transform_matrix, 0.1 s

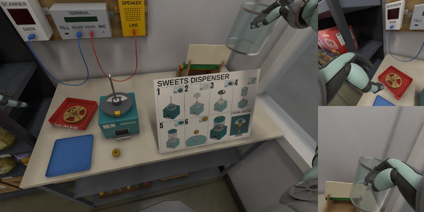R 498 -478 411, 62 20 -76, 66 -66 37, 0, tips 14 34 103, 17 45 105, 3 43 103. L 500 238 279, 40 -40 -82, -70 -71 1, 46, tips 13 -10 105, 18 -68 105, 3 -69 105. Base. Head -19 42. Camera 136 -28 567, 61 -24 -75, -32 -95 4
right matrix: 0.428 0.661 0.616 0.498 0.729 -0.656 0.196 -0.478 0.534 0.365 -0.763 0.411; gripper: 0.000; thumb: 0.014 0.034 0.103; index: 0.017 0.045 0.105; middle: 0.003 0.043 0.103
left matrix: 0.588 -0.704 0.399 0.500 -0.576 -0.711 -0.404 0.238 0.568 0.008 -0.823 0.279; gripper: 0.046; thumb: 0.013 -0.010 0.105; index: 0.018 -0.068 0.105; middle: 0.003 -0.069 0.105
base: 0.000 0.000 0.000
head: -0.332 0.733

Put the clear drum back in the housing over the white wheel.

right matrix: 0.390 0.695 0.604 0.500 0.750 -0.620 0.229 -0.425 0.534 0.364 -0.763 0.412; thumb: 0.016 0.064 0.085; index: 0.016 0.020 0.090; middle: 0.004 0.035 0.099
left matrix: 0.588 -0.704 0.399 0.500 -0.575 -0.710 -0.407 0.238 0.569 0.010 -0.822 0.279
head: -0.329 0.733
